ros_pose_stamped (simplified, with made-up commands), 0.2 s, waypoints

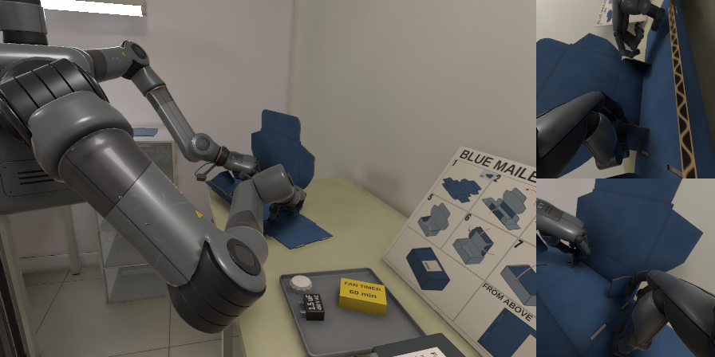R 567 -35 24, 13 39 -91, 91 32 26, 30, tips 17 15 108, 27 79 109, 6 44 75, -13 40 67. L 603 171 40, 62 19 -76, -59 75 -29, 0, tips 12 -37 106, 24 -49 109, 6 -45 64, -14 -43 57. Base. Camera 73 -711 407, 52 79 -32, 84 -53 4
right_pose: {position: {x: 0.5674, y: -0.0346, z: 0.0238}, orientation: {x: -0.548, y: -0.810, z: -0.202, w: 0.058}}
right_gripper: {position: 0.0296}
right_thumb: {thumb_x: 0.0173, thumb_y: 0.0152, thumb_z: 0.1078}
right_index: {index_x: 0.0269, index_y: 0.0786, index_z: 0.1088}
right_middle: {middle_x: 0.0056, middle_y: 0.0439, middle_z: 0.0754}
right_ring: {ring_x: -0.0131, ring_y: 0.0402, ring_z: 0.0672}
left_pose: {position: {x: 0.6026, y: 0.1713, z: 0.0396}, orientation: {x: -0.350, y: 0.871, z: -0.028, w: 0.343}}
left_gripper: {position: 0.0000}
left_thumb: {thumb_x: 0.0121, thumb_y: -0.0371, thumb_z: 0.1056}
left_index: {index_x: 0.0241, index_y: -0.0495, index_z: 0.1090}
left_middle: {middle_x: 0.0056, middle_y: -0.0449, middle_z: 0.0638}
left_ring: {ring_x: -0.0136, ring_y: -0.0431, ring_z: 0.0567}
base: {forward: 0.0000, left: 0.0000, turn_left: 0.000}

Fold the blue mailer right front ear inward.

right_pose: {position: {x: 0.5553, y: -0.0632, z: 0.0426}, orientation: {x: -0.559, y: -0.803, z: -0.204, w: 0.036}}
right_gripper: {position: 0.0297}
right_thumb: {thumb_x: 0.0173, thumb_y: 0.0153, thumb_z: 0.1083}
right_index: {index_x: 0.0269, index_y: 0.0776, index_z: 0.1088}
right_middle: {middle_x: 0.0056, middle_y: 0.0439, middle_z: 0.0755}
right_ring: {ring_x: -0.0131, ring_y: 0.0402, ring_z: 0.0673}
left_pose: {position: {x: 0.6015, y: 0.1693, z: 0.0403}, orientation: {x: -0.345, y: 0.875, z: -0.026, w: 0.339}}
left_thumb: {thumb_x: 0.0207, thumb_y: -0.0564, thumb_z: 0.0955}
left_index: {index_x: 0.0232, index_y: -0.0298, index_z: 0.0923}
left_middle: {middle_x: 0.0056, middle_y: -0.0450, middle_z: 0.0638}
left_ring: {ring_x: -0.0135, ring_y: -0.0432, ring_z: 0.0567}
base: {forward: 0.0000, left: 0.0000, turn_left: -0.001}
